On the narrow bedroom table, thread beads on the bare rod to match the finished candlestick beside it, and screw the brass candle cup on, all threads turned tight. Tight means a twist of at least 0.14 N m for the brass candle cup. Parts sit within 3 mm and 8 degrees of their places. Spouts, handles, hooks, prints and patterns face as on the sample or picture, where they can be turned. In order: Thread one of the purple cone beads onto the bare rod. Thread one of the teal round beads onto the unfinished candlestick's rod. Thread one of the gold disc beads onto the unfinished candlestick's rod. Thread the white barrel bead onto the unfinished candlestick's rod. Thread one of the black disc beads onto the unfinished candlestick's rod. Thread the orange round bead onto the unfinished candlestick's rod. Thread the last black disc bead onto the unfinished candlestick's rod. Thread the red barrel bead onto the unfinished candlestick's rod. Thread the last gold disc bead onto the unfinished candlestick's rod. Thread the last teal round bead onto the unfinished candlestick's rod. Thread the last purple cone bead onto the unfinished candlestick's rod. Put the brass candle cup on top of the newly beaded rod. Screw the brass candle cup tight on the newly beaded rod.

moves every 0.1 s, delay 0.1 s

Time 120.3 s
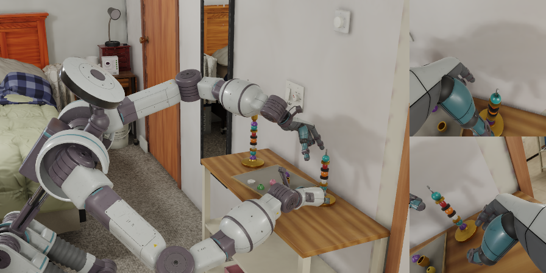C520 R600722694505550587600500495059t522519653i530598655m506598654e480731585 L611691731541586471443500418085t522513652i522370653m509446593e486643800

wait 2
L496507510t500495501i500508502
L491515522499500501500t500491501i500512502
L486523534498500501500t500489501i500513501
L483527540497501502500t499489500i499511500e481513539
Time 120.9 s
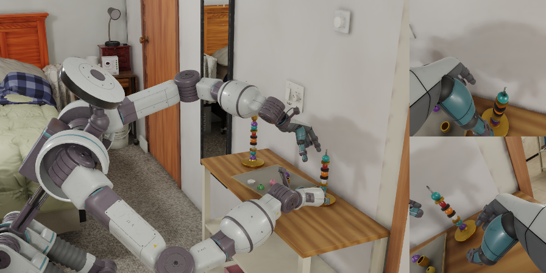C520 R600722693505550587600500495059t522519653i530598655m506598654e480731585 L608696738540586470443498418070t522504653i522383655m509446593e483646808

L481529543t499490500i499510500e478512540
L480529543498501502500t500490500i500510500e477514539
L480529542498501502500t500490499i500510494e476516538
L481529543498501502500t501490495i502510489e475516536
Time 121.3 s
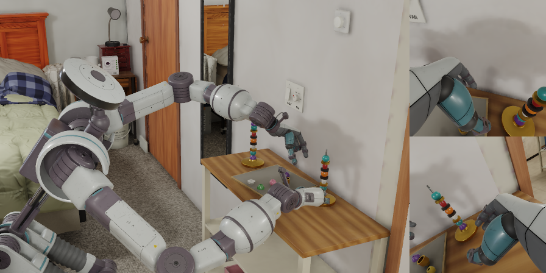C520 R600722694505550587600500495059t522519653i530598655m506598654e480731584 L600709756538586467442495419050t521491653i521397653m509446593e473652824

L481529543498501502500t502489487i503509484e475514533
L481531543497501502500t503489482i503509487e475515531
L482529542497501502500i502509492e473515530
L482529541498501502500t500494492i500504497e474514527
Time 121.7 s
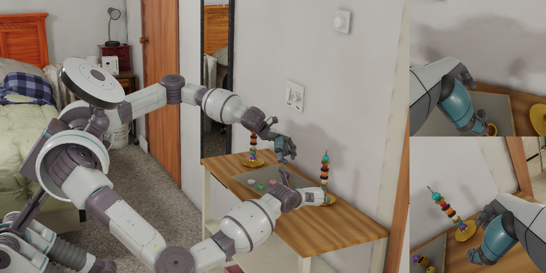C520 R600722694505550587600500495059t522519653i530598655m506598654e480731585 L591723775535586463441490420028t525477635i525411635m509446593e462659837

L486521533t499495498i500503500
L489516523499501501500t500497499i500501500
L495509512
L499503504t500498500
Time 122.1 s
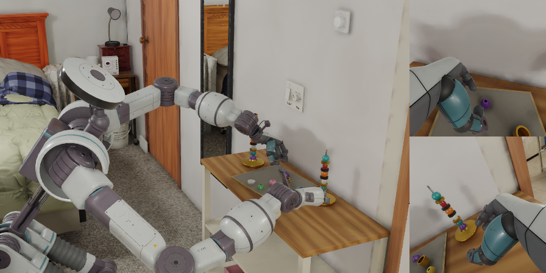C520 R600722694505550587600500495059t522519653i530598655m506598654e480731585 L587728784534586462440488421023t524473633i525413635m509446593e455662844

Lt500499500i500502500m500500499
Lt500497499i501504499m500500497
L502500499t500500499i500501500m499500500
L510504493t500499500i500498500
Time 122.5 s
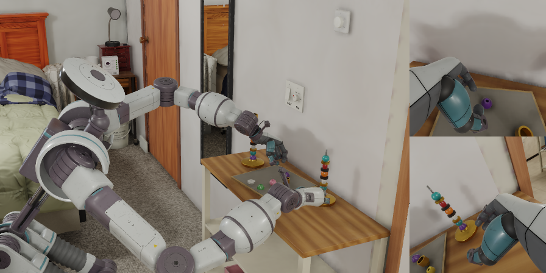C520 R600722694505550587600500495059t522519653i530598655m506598654e480731585 L587728783534586462440488421020t524471632i526415635m509446591e456662844

L519510486t500500501m500500502
L518521485e519505484
L512528491
L504525497
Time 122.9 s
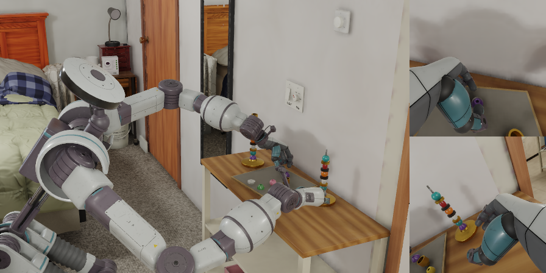C520 R600722693505550587600500495059t522519653i530598655m506598654e480731584 L594735779534586462440488421021t524471633i525413635m509446593e462665838

L500518499t500498500i500501500
L499510500t500495500i500505501
hold
L500503499i501505501
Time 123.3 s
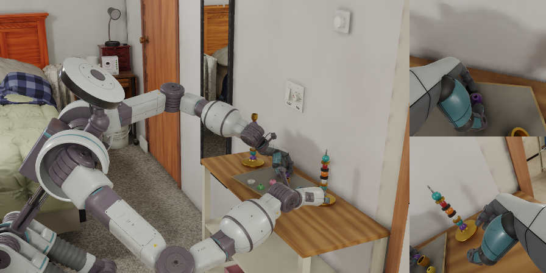C520 R600722694505550587600500495059t522519653i530598655m506598654e480731585 L594740779534586462440489421015t524467633i525417635m509446593e463667838

Li501505500
Lt500499500i501505500
Li500505500
Lt500500499i500501499m500500499
L500501499t500498498i500501499m500500496
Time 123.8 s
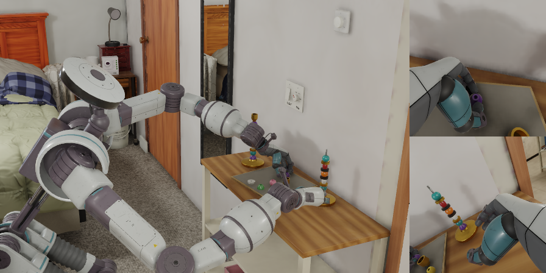C520 R600722694505550587600500495059t522519653i530598655m506598654e480731585 L594740779534586462440489421012t524466634i526422636m509446593e463668838

hold
L500500500t500496499i500503500m500500496
Li500504499m500500496
Lt500498499m500500496
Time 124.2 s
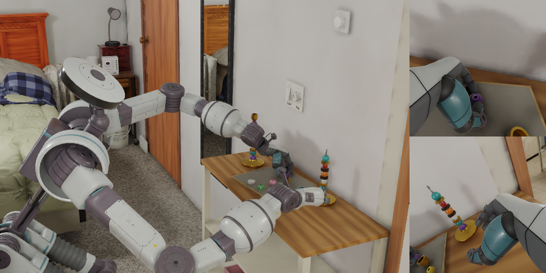C520 R600722694505550587600500495059t522519653i530598655m506598654e480731585 L594740778534586462440489421012t524466633i526421635m509446588e463667837

Lt500498499i501503499m500500496
Lm500500498
L500499500
L500488499i500503499m500500501
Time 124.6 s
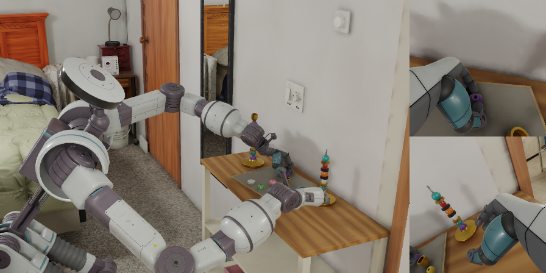C520 R600722694505550587600500495059t522519653i530598655m506598654e480731585 L594740778534586462440489421012t524466634i527421635m509446584e463667838

L501475498e500487499
L504461491e503481495
L507454483500499500500e507478490
L511454473e515479482
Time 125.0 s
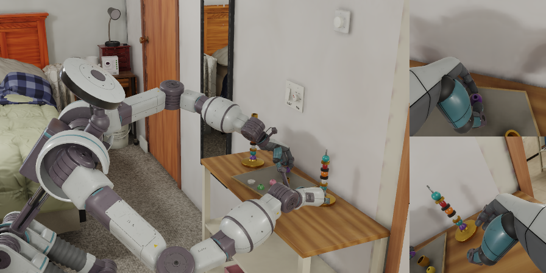C520 R600722694505550587600500495059t522519653i530598655m506598654e480731585 L595729776534586462440488421012t524466634i526421635m509446585e464661836

L513460467e518481478
L515463463e519482475
L515463463500499500500e519482473
L515463463e520482470
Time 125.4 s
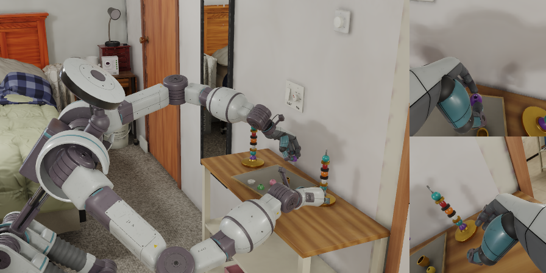C520 R600722694505550587600500495059t522519653i530598655m506598654e480731585 L601710761535586462441488420012t524466634i526421635m509446585e472653826

L515464463e519482469
L516462462
L515464463501499500500
L515463463
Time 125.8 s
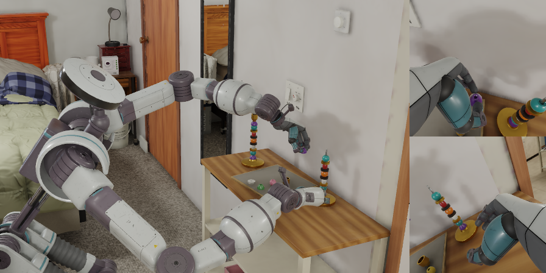C520 R600722694505550587600500495059t522519653i530598655m506598654e480731584 L607697747534586462442488420012t524466634i526421635m509446585e480646813

L515464463500499499500e516482463
L516466463
L518470464500499499500
L522486469
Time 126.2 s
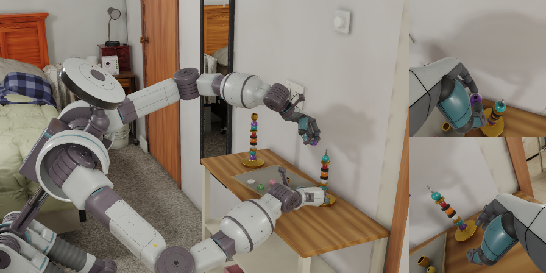C520 R600722694505550587600500495059t522519653i530598655m506598654e480731585 L613682732535586463443488419012t524466634i526421635m509446585e487640797

L525501475
L520512485e512506474
L511513493
L503509499t500497499m500500499
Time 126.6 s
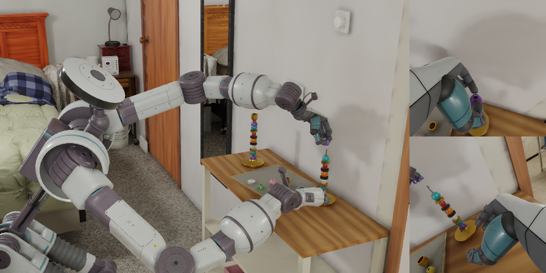C520 R600722693505550587600500495059t522519653i530598655m506598654e480731585 L622682723535586463443488419012t524466634i526421635m509446585e492642785

Lt500498499
hold
hold
Lm500500501
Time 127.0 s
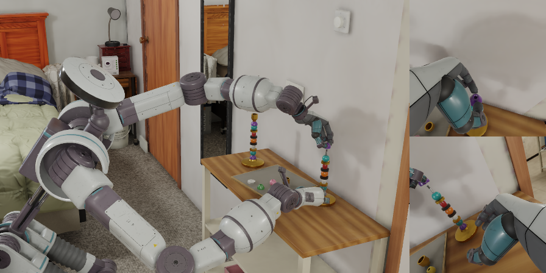C520 R600722694505550587600500495059t522519653i530598655m506598654e480731585 L622684723536586463443489418012t524466634i526421635m509446584e492643786

L500501500
L500503500
L500505500
L501505500
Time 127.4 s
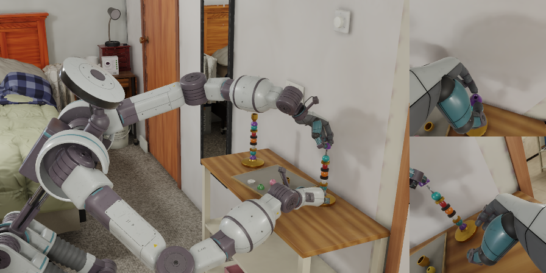C520 R600722694505550587600500495059t522519653i530598655m506598654e480731585 L622685723536586463443489418012t524466634i526421635m509446585e492644786

L500505500
L500505500
hold
hold
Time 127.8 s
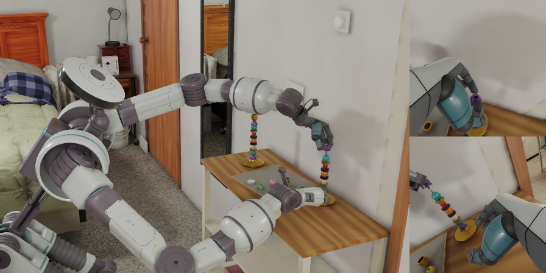C520 R600722694505550587600500495059t522519653i530598655m506598654e480731585 L622687723536586463443489418012t524466634i526421635m509446585e492645786

L500500500500500501500
hold
hold
L500505500
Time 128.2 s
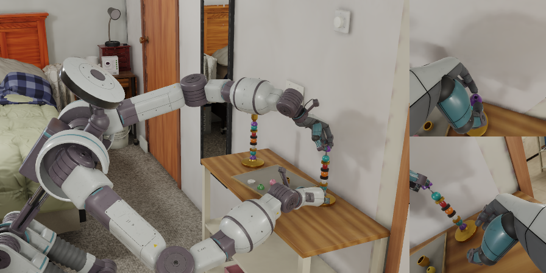C520 R600722694505550587600500495059t522519653i530598655m506598654e480731585 L622687723535586463443488419012t524466634i526421635m509446585e492645786

L500510500
L500512500
L500510500i500502499
L500507500t500499500i500501500
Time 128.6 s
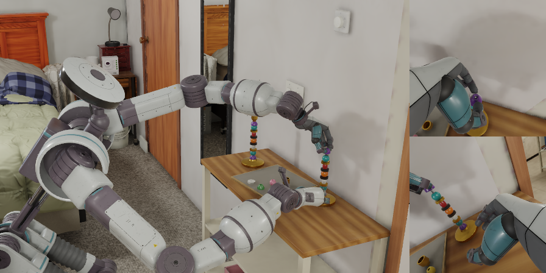C520 R600722694505550587600500495059t522519653i530598655m506598654e480731585 L622691723535586463443488419012t524466634i526421635m509446585e492647786

Lt500501500i500499500
hold
Lt500502500i500499500
Lt500503500i499495500m500500503
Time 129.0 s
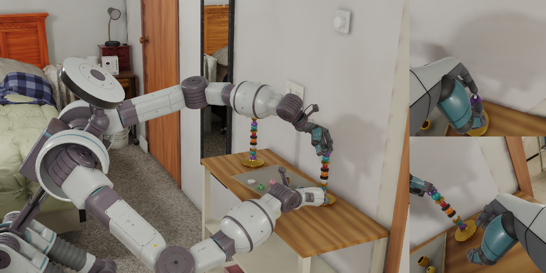C520 R600722694505550587600500495059t522519653i530598655m506598654e480731585 L622692723535586463443488418014t524467634i526420636m509446585e492647787

Lt500506501i499492500m500500505
Lt500504500m500500506
hold
L498500501t500500499m500500503
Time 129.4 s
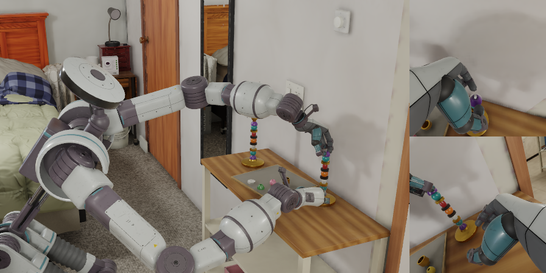C520 R600722694505550587600500495059t522519653i530598655m506598654e480731585 L622692723535586463443488418023t524472634i525412636m509446591e492647787

L490498507e494494513
L481496513e489491524
L477494517e487491528
L479496515
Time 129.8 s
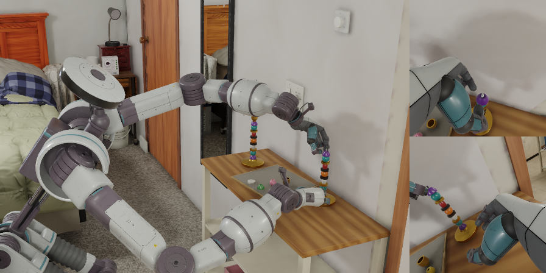C520 R600722694505550587600500495059t522519653i530598655m506598654e480731585 L616691727536586463443489418023t524472633i525412636m509446593e489645794

L489497508
hold
L500501499
hold
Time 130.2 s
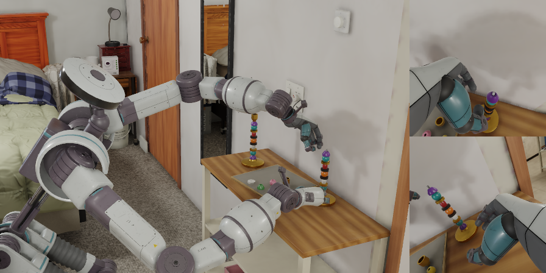C520 R600722694505550587600500495059t522519653i530598655m506598654e480731584 L613690729535586463443488418023t524472633i525412636m509446593e487644798

hold
Lt500502504i499496506
Lt500513515i497483516
Lt502529519i497469517
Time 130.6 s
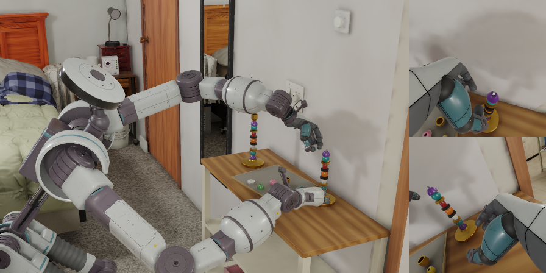C520 R600722694505550587600500495059t522519653i530598655m506598654e480731585 L613690730535586463443488418030t524476640i523405645m509446593e487644798

Lt499533513i499470509
Lt497526504i500479501
Li500490499
Lt498506499
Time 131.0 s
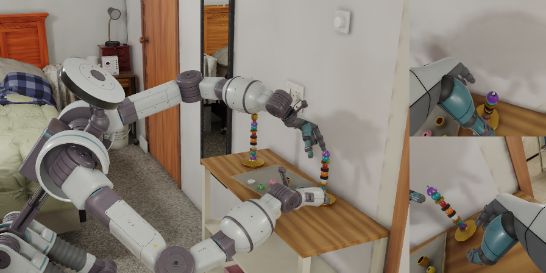C520 R600722694505550587600500495059t522519653i530598655m506598654e480731585 L613690729535586463443488418083t522511653i522371653m509446593e487644798

hold
R502500501 L499501501t500496501i500501501
R509501506499500499500 L494507506503501502500t500491501i500504501
R518503513498500497500 L489514513505502504500t500489501i500507501
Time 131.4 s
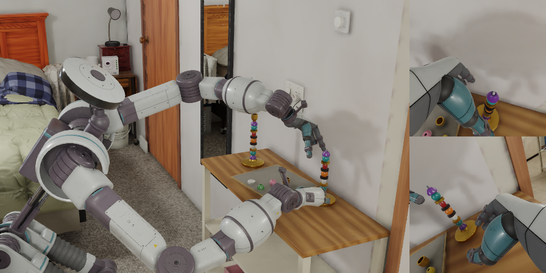C520 R601722694505550586600500495059t522519653i530598655m506598654e481731586 L612691730534587464443489419078t522508653i522374654m509446593e487644799

R529505520496499495500 L482522520508503507500t500489500i500509501
R536506525495499494500 L478528525510504509500t500490500i500510501e493499514
R538506528495500494500 L475530527512504510500t500490500i500510500
R536506528496501494500 L474529527512504510500t500490500i500510500
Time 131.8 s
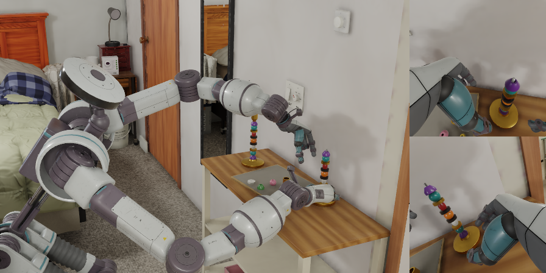C520 R615724704507554584600492497059t522519653i530598655m506598654e490729600 L603701740523594475440493420058t522495653i522387655m509446593e484644804

R527507528497501495500 L473530526512505510500t500489500i500510500
R518507528498501497500 L474530526512505510500t499490500i499510500e493500512
R510507529e510497523 L475530526511504510500t500491500i500511500e494500510
R505506529499501499500 L476528524511503509500t500491500i500511500e496502508
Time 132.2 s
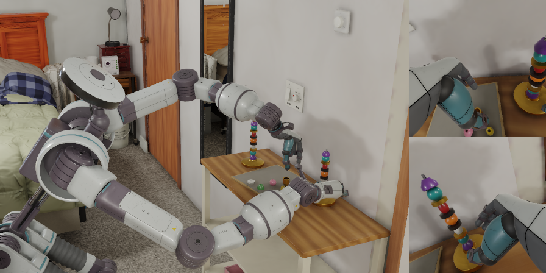C520 R623727716510557582599488497059t522519653i530598655m506598654e496727612 L592714751509599490436498423039t521482653i521400655m509446593e481645810

R502505525 L481522520509503508500t500491500i501511500e497502506
R500505521 L487516514506503506500t500501500i500502500
R500504511500500500500 L494508507503501503500t500496499i500506499m500500497
R500501504 Lt500499500i500503500m499500500
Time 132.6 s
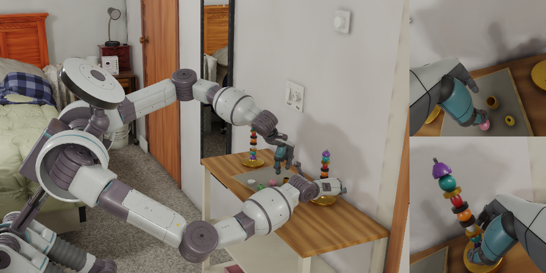C520 R623729724510557582599487496059t522519653i530598655m506598654e498727618 L585722758500600499433499426029t521477653i522409655m509446592e480646812

Lt500496500m500500501
Lt500498500i500503500m500500501
L500501499t500499500i500501500m500500501
R500502501 L504505496t500499500
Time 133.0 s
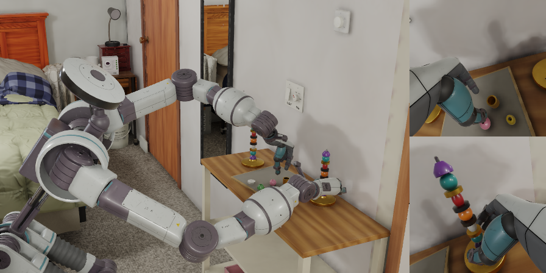C520 R623729724510557582599487496059t522519653i530598655m506598654e498727618 L585722758500600499434500425024t522473653i522412655m508446592e480646812

R500503500 L509510492i500499500
R501504500 L511517490
R501504499 L508522492
R500503500 L504520496e506507493
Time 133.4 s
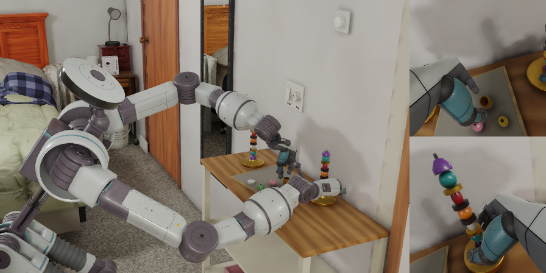C520 R624730724510557582599487496059t522519653i530598655m506598654e497728619 L589728755500600499434499425024t522473653i522411655m508446593e484650808

R499502500 L501516499t500498500i500502500
L500508500t500495500i501505500
R500502500 Lt500495500
Lt499495500i500505500
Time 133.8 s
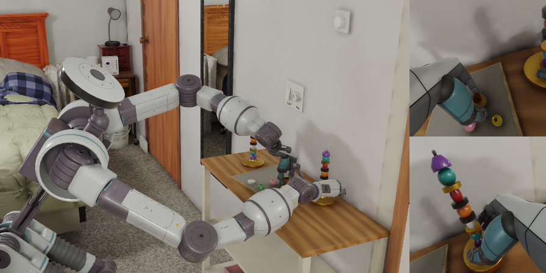C520 R623731724510557582599487496059t522519653i530598655m506598654e497728619 L589732754500600499434499425018t522469653i523415655m508446593e484651807

Lt500496500i500505500
Lt500496500i500505500
Lt500496500i500505500
Lt500498499i500503499
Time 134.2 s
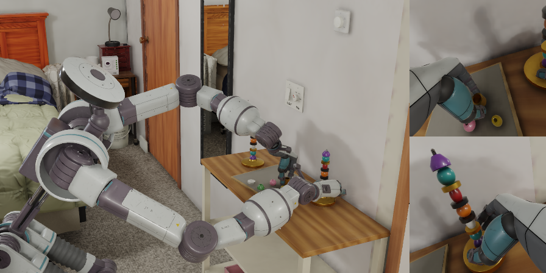C520 R623731724510557582599487496059t522519653i530598655m506598654e497728619 L589732754500600499434500425013t521465654i523419655m508446593e484651807

Lt500494498i501507498m500500497
R500501500 L500498500t501489497i502511497m500501496
R500504500 L500487499t501488497
R500507500 L501473498i501511497m500500496
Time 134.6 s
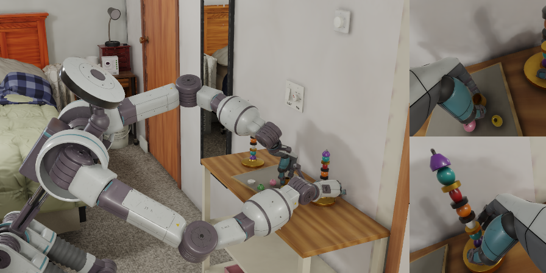C520 R624732724510557582599487496059t522519653i530598655m506598654e497728619 L589731754500600499434499425011t521465653i524421655m508447590e484651807

Rt499500500 L505459495i501511497m500500496e500483493
R499505500 L511452490m500500496e501477486
L517451485m500500496
Rt497499500 L521453480
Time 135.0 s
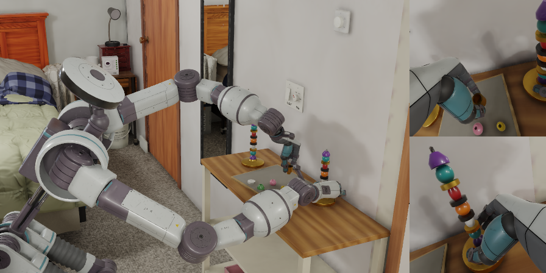C520 R623732724510556582599487496058t523520653i530598655m506599654e497729619 L593712751500600499434500425011t521465653i523421655m508446585e484643803

Rt497498500m499498500 L522456478m500500496
Rt496498500 L523456478501500500500e510485464
L523456478m500499497e509484461
Rt496498500 L523455478e508484459
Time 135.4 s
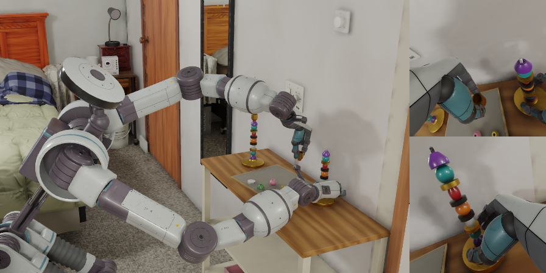C520 R623732724511556582599487496058t523519653i530598655m506599654e497729619 L603691741500600499434499425011t521465653i523421655m509446580e489637788

Rt495498500m499498500 L523455478
Rt495497500 L523457478m500499499
Rm500497500 L522467478
Rt495497500m500497500 L522479479
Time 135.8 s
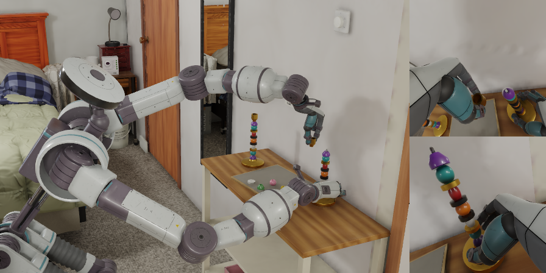C520 R623732724511556582599487496058t523519653i530598655m506598655e497729619 L611676733499600499434499425012t521465653i523421655m509445579e493634769

L519493483
Rt494497500 L516503487
R500505500 L510506493
hold
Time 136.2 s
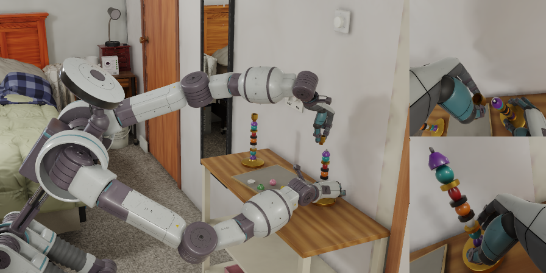C520 R624732724511556582599487496059t523519653i530598655m506598655e497729619 L617675727499600500434499425012t521465653i523421655m509444579e495637756

Rt493497500
hold
hold
Rt493496499
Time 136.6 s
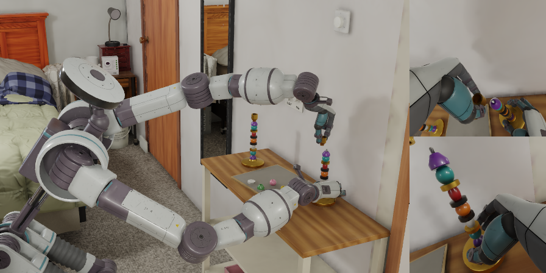C520 R623732724510556582599487496058t522519654i530598655m506597655e497729619 L617675727500600500434500425012t521465653i523421655m509444579e495637756

hold
L502501499
hold
hold
Rm500499499
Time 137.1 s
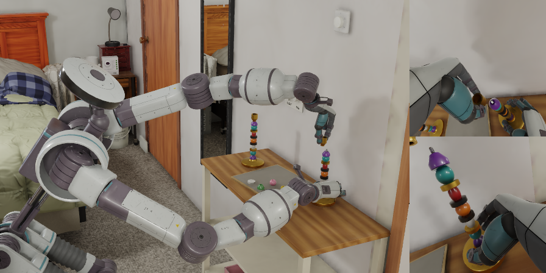C520 R624732724511556582599487496058t522518653i530598655m506597654e497729619 L618676727500600500434500425012t521465653i523421655m509444579e495638755

Rt492497499
L503500498
Rt492496500 L507501494
L509503491
L509505491
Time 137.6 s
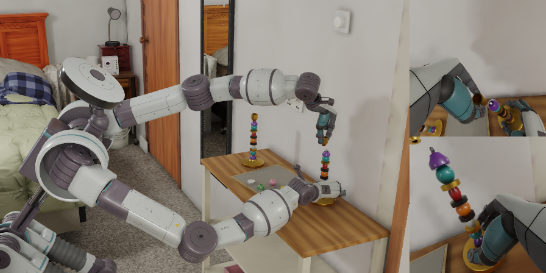C520 R623732724510556582599487496058t522519653i530598655m506597654e497729619 L620676725500600499433499425012t521465653i523421655m509444579e496639750

Rm500501501 L506505495
L503503498
hold
Rm500501500 L501500500
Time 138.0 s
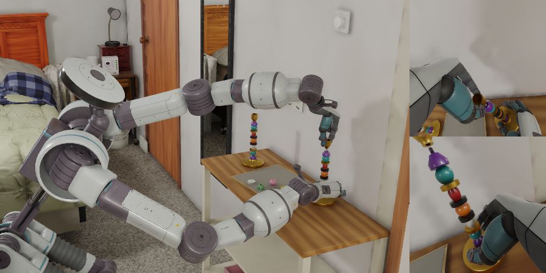C520 R623732724510556582599487496058t522519653i530598655m506597655e497729619 L621677724500600500434500425012t521465653i523421655m509444579e497641745

hold
Rt492495499
L501502499e501505501
L501503499e502508502
L501505500
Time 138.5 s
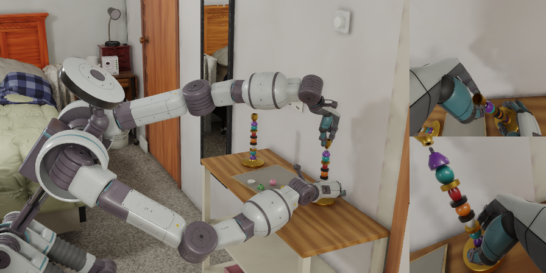C520 R623732724510556582599487496059t522519653i530598655m506598654e497729619 L621677723500600500434500425012t521465653i523421655m509444579e497643746

L501506500
L501506500
L501505499
hold
